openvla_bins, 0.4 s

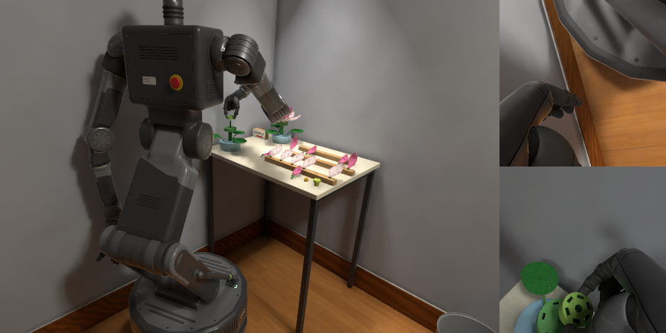R -97 -257 1528, -13 96 23, -80 -24 55, 21, tips 15 21 124, 15 70 126, 7 45 63, -10 43 56, -22 42 51. L -589 390 1263, -36 89 -28, -22 -38 -90, 96, tips 15 12 123, 21 -106 124, 4 -106 125, -13 -107 122, -28 -104 102. Base. Camera 1256, 3 -93 -36

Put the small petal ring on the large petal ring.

129 128 127 128 128 128 15 128 128 128 128 128 128 128 128 128 128 128 128 128 128 128 128 128 128 128 128 128 255 128 128 128 128 128 128 128 128 128 128 128 128 128 128 128 128 128 128
